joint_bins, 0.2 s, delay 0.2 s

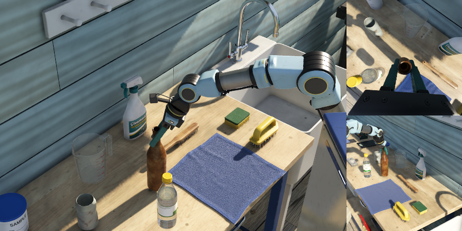R joints -3 22 -20 93 14 38 170, 786 -262 233, 46 -9 -88, -21 -98 -1, 28. Torso joints 677. Camera 836 1006 1349, -7 -78 -63, -100 8 1

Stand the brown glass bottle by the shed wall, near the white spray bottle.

127 127 127 124 127 132 129 0 128
